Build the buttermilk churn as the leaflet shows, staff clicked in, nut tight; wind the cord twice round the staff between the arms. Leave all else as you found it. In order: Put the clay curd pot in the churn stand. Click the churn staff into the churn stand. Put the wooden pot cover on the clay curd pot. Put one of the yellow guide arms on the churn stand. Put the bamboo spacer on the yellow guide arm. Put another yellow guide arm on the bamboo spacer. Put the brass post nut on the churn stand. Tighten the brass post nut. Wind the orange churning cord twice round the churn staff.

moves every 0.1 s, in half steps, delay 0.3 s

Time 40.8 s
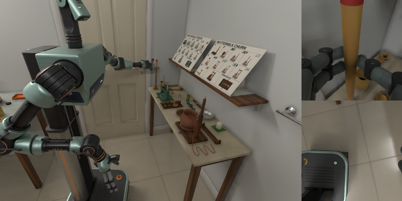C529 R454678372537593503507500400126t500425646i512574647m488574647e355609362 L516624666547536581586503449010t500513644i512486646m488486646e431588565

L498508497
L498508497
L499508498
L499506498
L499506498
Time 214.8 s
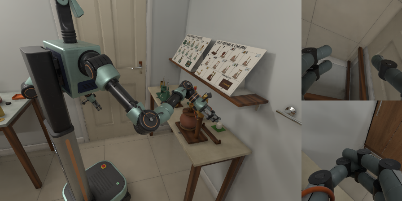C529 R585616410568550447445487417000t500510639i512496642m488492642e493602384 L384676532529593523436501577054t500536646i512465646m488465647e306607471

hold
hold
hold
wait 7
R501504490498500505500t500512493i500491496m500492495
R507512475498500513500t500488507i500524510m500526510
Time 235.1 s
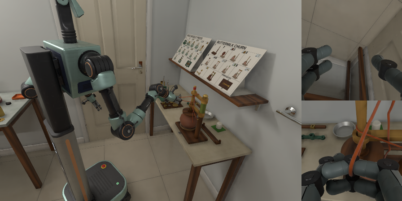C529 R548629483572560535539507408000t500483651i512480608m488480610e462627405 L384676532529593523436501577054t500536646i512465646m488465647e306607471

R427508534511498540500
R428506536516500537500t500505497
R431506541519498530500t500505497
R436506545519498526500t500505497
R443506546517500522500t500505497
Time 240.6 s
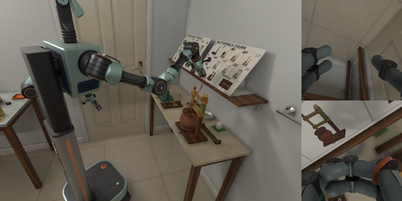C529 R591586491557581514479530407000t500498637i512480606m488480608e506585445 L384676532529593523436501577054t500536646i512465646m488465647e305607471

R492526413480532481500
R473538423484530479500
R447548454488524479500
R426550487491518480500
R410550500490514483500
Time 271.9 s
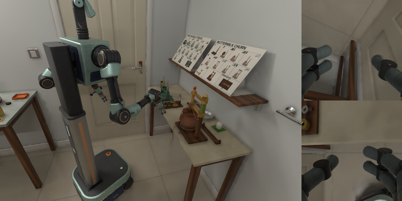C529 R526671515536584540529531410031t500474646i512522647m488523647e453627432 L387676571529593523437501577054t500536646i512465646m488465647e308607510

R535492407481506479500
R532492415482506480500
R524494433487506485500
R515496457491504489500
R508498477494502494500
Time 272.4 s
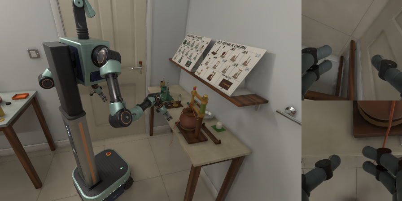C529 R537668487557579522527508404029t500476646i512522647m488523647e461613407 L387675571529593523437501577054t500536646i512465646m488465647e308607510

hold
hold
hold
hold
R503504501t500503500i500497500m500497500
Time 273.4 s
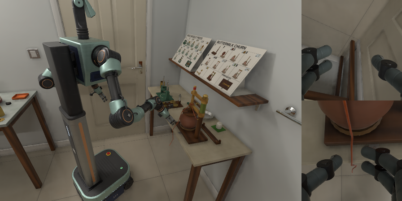C529 R542670479562577517525500403018t500483644i512517646m488518645e461612405 L387675571529593523436501577054t500536646i512465646m488465647e308607510

R523534508i500505502m500505502
R522528506
R519524505
R516520505
R511514503
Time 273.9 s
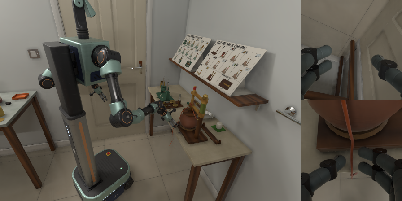C529 R548680481563576516524500403019t500481645i512518646m488518646e460618414 L387675571529593523436501577054t500536646i512465646m488465647e308607509

R506508503
R503502501
hold
hold
hold
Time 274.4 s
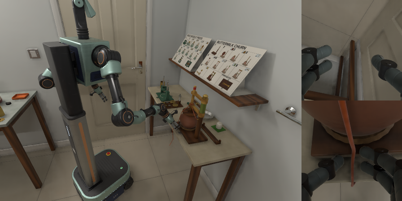C529 R551683482563576516525500403021t500480645i512519646m488519646e460620418 L387676571529593523436501577054t500536646i512465646m488465647e308607509

Rt500504500i500495500m500496500
hold
Rt500504500i500495500m500495500
Rt500504500i500495500m500495500
Rt500504500i500495500m500495500
Rt500504500i500495500m500495500
Rt500504500i500495500m500495500
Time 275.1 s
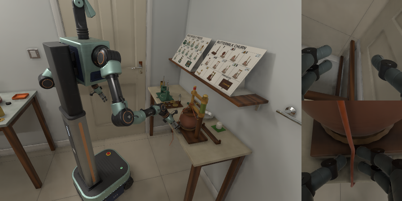C529 R551683482563576516524500403011t500485645i512513647m488514646e461620418 L387675571529593523436501577054t500536646i512465646m488465647e308607510

Rt500504500i500495500m500495500
Rt500504500i500495500m500495500
Rt500504500m500496500
Rt500503499i500497499m500497499
Rt500513494i500489495m500489495
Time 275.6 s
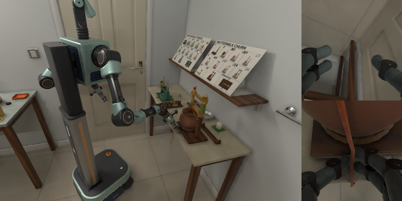C529 R551683482563576516524500403000t500491645i512506647m488507647e461620418 L387675571529593523436501577054t500536646i512465646m488465647e308607510

Rt500523486i500481490m500481490
Rt500526483i500479488m500479488
Rt500518489i500485492m500485492
R494494501498498501500t500518489i500484491
R486488503495498503500t500525482i500478486m500479487
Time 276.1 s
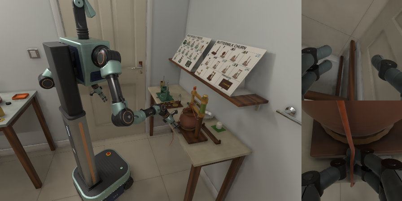C529 R551683482563576516524500403000t500498643i512501645m488501645e461620418 L387675571529593523436501577054t500536646i512465646m488465647e308607510

R473474509490496503500
R459458516489494504500t500525482
R448446522487494505500t500522484
R447440528487496505500i500482489
R451436535490498503500
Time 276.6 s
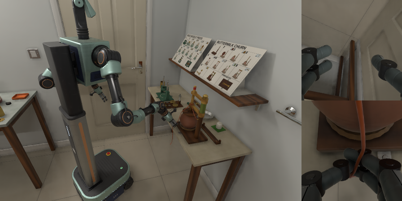C529 R546678484560579513528495404000t500501641i512497643m488498643e459620417 L387675571529593523436501577054t500536646i512465646m488465647e308607509

R456432541
R467432546498502501500
R476432551501504502500
R484434557503506501500
R492438562504506500500
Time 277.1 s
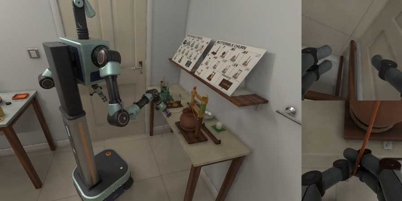C529 R533661493558581508529489405000t500501641i512497643m488498643e452626426 L387675571529593523436501577054t500536646i512465646m488465647e308607509

R501440566504506500500
R511444568504506500500
R521452569505506502500
R530460573505506502500
R539470572503506501500
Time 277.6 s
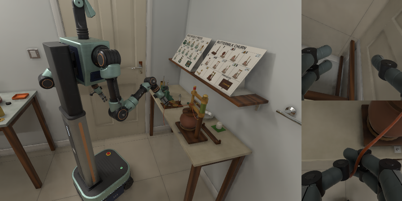C529 R532645510558581508524492403000t500501641i512497643m488498643e449631452 L387676571529593523436501577054t500536646i512465646m488465647e308607509

R545480571504506500500
R551496565506508499500
R554514559507510501500
R550538543510512501500
R544558528514516501500
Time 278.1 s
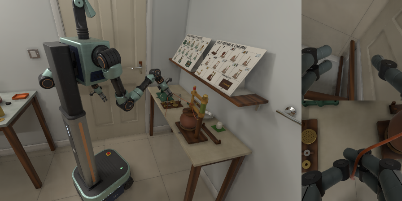C529 R543639529558581508518497402000t500501641i512497643m488498643e458627475 L387676571529593523436501577054t500536646i512465646m488465647e308607509

R534574511514518501500
R523580496513516499500
R517584486512514500500
R511586480510512501500
R508582477507510501500
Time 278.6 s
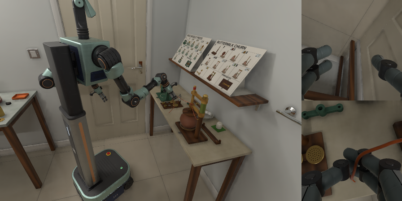C529 R554655536558581508504507400000t500501641i512497643m488498643e464624477 L387676571529593523436501577054t500536646i512465646m488465647e308607509

R504578475507508501500
R501562477
R499544482503502501500
R499522489
hold
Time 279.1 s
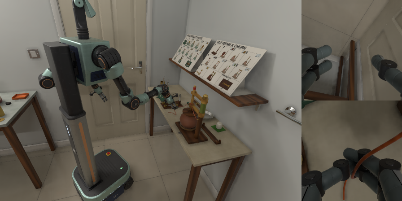C529 R556676530558581508496513401000t500501641i512497643m488498643e465626471 L387676571529593523436501577054t500536646i512465646m488465647e308607510

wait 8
Rm500482489
R499498498t500509496i500495498m500496498
R500498496t500470511i500535510m500535510
R501498493t500435508i500565507m500564507
R501498490t500432505i500566503m500565503
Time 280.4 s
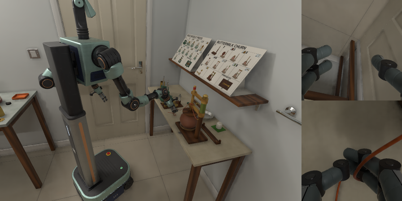C529 R556679529558581508495514401000t500501642i512498644m488498644e465626470 L387676571529593523436501577054t500536646i512465646m488465647e308607509

R501498490t500452495i500547494m500547494
R499498489t500476493i500524493m500524493
R494498490t500489496m500511496
R487498489
R479498487
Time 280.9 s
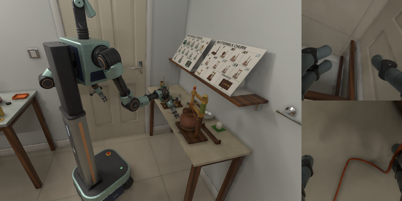C529 R556679527558581508495514401123t500430648i512569649m488570648e465627468 L387676571529593523436501577054t500536646i512465646m488465647e308607510

R469498485
R463498484
R458498482
R458498482
R457496481
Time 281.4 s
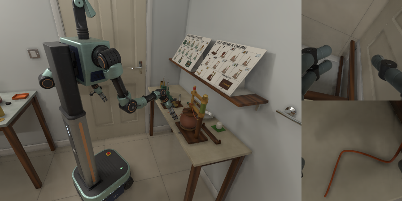C529 R550679524558581508495514401126t500425646i512574647m488574647e459629464 L387676571529593523436501577054t500536646i512465646m488465647e308607510

R456492479
R454482471
R449470462
R445458451
R446452445
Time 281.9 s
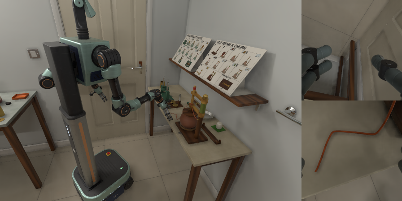C529 R539678518558581509495514401126t500425646i512574647m488574647e448631458 L387676571529593523436501577054t500536646i512465646m488465647e308607510

R444448442
R444446442
R446446445
R451452450
R464464461
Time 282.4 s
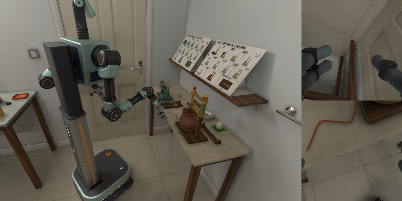C529 R524665504558581509495514401126t500425646i512574647m488574647e435631444 L387676571529593523436501577054t500536646i512465646m488465647e308607510

R479478475
R491490489
hold
R500500500
hold
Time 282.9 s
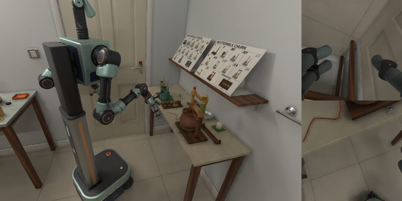C529 R516657496558581509495514401126t500425646i512574647m488574647e429628435 L387675571529593523436501577054t500536646i512465646m488465647e308607510

hold
hold
hold
hold
hold
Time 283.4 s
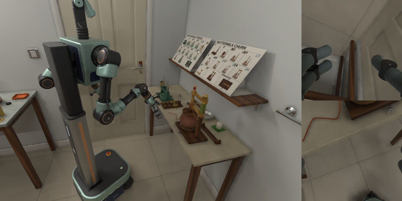C529 R516657496558581508495514401126t500425646i512574647m488574647e429628435 L387676571529593523437501577054t500536646i512465646m488465647e308607510

hold
hold
hold
hold
hold
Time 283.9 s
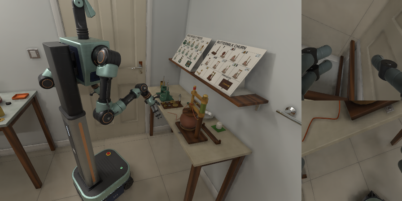C529 R516657496558581508495514401126t500425646i512574647m488574647e429628435 L387676571529593523436501577054t500536646i512465646m488465647e308607510

done
